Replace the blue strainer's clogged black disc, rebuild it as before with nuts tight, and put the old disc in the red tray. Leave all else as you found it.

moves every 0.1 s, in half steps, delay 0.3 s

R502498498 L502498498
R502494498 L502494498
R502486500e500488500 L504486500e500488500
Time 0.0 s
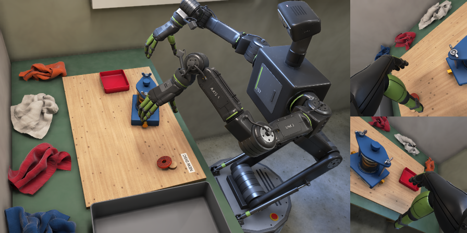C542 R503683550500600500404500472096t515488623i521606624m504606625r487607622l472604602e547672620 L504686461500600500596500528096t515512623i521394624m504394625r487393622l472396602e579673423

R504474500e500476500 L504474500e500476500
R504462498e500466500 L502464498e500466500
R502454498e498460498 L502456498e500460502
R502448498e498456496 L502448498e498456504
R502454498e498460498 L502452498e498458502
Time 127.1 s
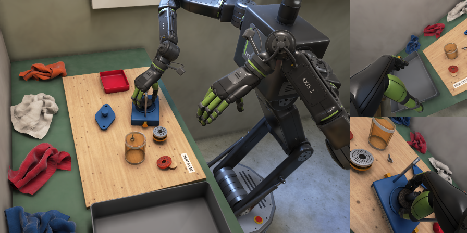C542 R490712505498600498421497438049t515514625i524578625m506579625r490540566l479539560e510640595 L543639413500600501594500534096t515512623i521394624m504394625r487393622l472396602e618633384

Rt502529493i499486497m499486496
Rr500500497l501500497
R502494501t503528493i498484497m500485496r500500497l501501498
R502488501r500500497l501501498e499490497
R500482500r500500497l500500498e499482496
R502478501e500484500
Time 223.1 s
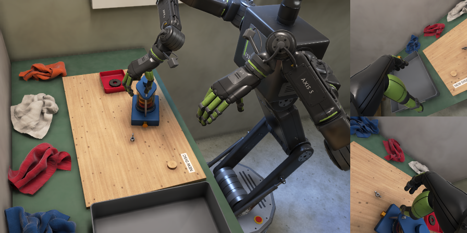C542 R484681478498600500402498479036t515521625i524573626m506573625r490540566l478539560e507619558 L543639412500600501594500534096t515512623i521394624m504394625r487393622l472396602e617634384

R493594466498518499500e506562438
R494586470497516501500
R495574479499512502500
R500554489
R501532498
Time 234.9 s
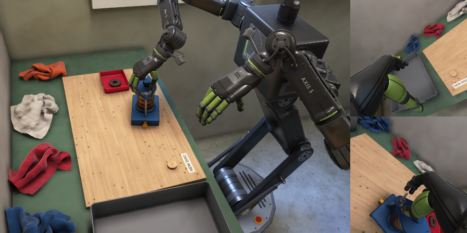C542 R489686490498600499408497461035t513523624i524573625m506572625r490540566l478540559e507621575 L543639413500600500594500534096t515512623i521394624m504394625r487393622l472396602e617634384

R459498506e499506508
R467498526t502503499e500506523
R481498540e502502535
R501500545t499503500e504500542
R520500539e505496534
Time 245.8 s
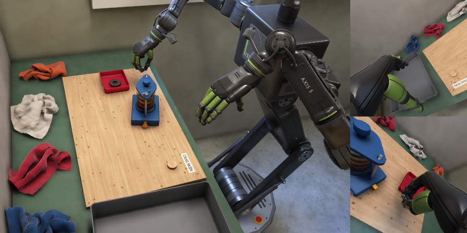C542 R484697544498600499409497459007t515535624i524556626m507559625r490541557l479541552e531633625 L543639413500600500594500534096t515512623i521394624m504394625r487393622l472396602e617634384

R511458457i499493498r500501499
R511474457e473472458
R512486449t501513496r500501499
R511494451m499494497
R509496463500502500500
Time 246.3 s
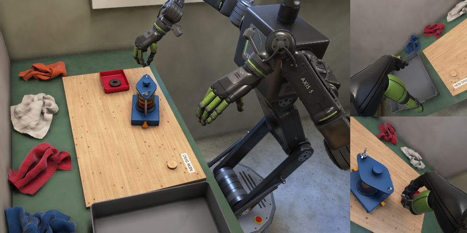C542 R487682531498600499409497460007t516535624i524556626m507559625r490542557l478542551e524627617 L543639413500600500594500534096t515512623i521394624m504394625r487393622l472396602e617634384

R507496481
R504498495
hold
hold
hold
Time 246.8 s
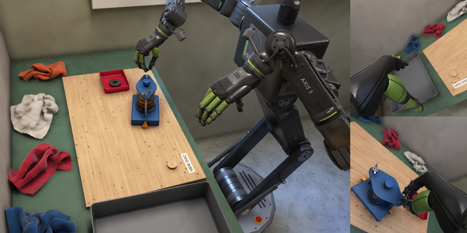C542 R489681519498600499408498460006t515535624i524555626m506559625r490543556l478542551e518623606 L543639412500600501594500534096t515512623i521394624m504394625r487393622l472396602e617634384

hold
hold
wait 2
R502508505498500499500
R504518506496500501500
R502524505496500501500
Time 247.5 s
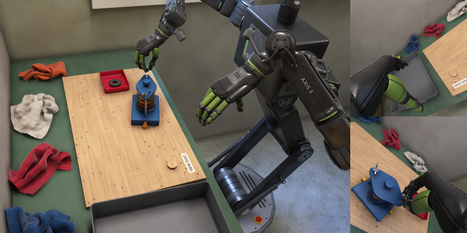C542 R489681519498600499408498460006t515535624i524555626m506559625r490543556l478542551e518623606 L543639413500600500594500534096t515512623i521394624m504394625r487393622l472396602e617634384

R503526503496500501500
R501520503
R502512501
hold
hold
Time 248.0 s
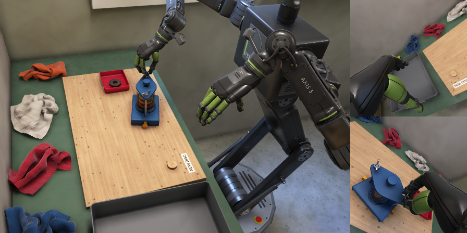C542 R490687520498600496408496461006t515536624i525555626m506559625r490543556l478542551e518627608 L543639413500600500594500534096t515512623i521394624m504394625r487393622l472396602e617634384

Rt501509497i498495498m500495498
Rt500503499i499498499m500498499
Rt500499500i500501500m500501500
R503500503t500497500i500503500m500503500
Rt500495500i500505500m500505500
Rt500485500i501519499m500516500r500500503l500499501
Rt500489500i501520498m500514500r500499504l500498505
Ri499513499m500507500r500498507l500499504
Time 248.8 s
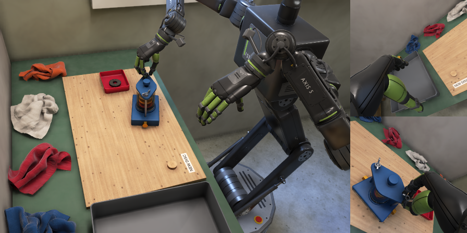C542 R490688520498600496408496460013t515532624i524558626m506562625r490543556l478542551e518627608 L543639413500600501594500534096t515512623i521394624m504394625r487393622l472396602e617634384

Ri499502500m500499500r500499504l500499503
Ri499497501r500500504l501498503
Rr500500502l501499503
Rr500500502
Rr500500502l500500502
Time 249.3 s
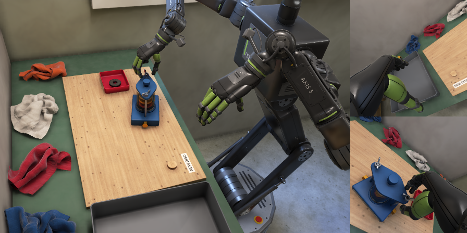C542 R490688520498600496408496461037t515521624i524574625m506573625r490541562l478540556e518627608 L543639413500600500594500534096t515512623i521394624m504394625r487393622l472396602e617634384

hold
Rr500499501l500500501
R501496498
R495490479504500501500
R487486461506500500500e475476451
R476488461
R466494477
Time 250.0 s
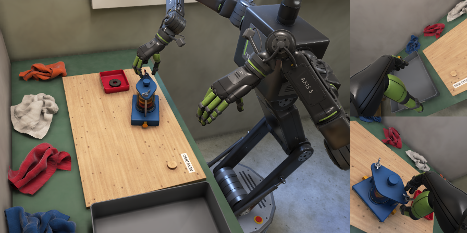C542 R489687520497600496408496461036t515521624i524572625m506572625r490540566l479539559e517627608 L543639413500600500594500534096t515512623i521394624m504394625r487393622l472396602e617634384

R462498499
R463498519
R476498536t500502500
R492498544
R514498543
